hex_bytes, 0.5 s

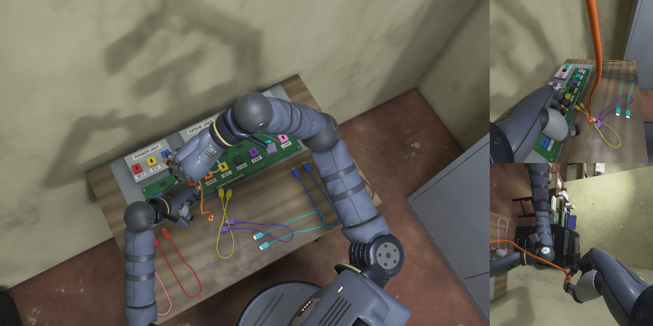R -121 935 348, -66 70 27, -38 0 -93, 3, tips 15 34 124, 16 59 125, 7 45 62, -10 43 55, -22 42 50. L -100 1264 338, 35 93 -13, -35 0 -94, 16, tips 16 -25 124, 15 -69 126, 6 -44 74, -10 -40 66, -21 -39 59. Base. Camera 1489, 2 94 35, 100 -3 0

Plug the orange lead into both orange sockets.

806802800800800800FFF8008008008008008008008008008008008008008008008908259B293E733682D61800800800800800800800800800800800800800800800800800800
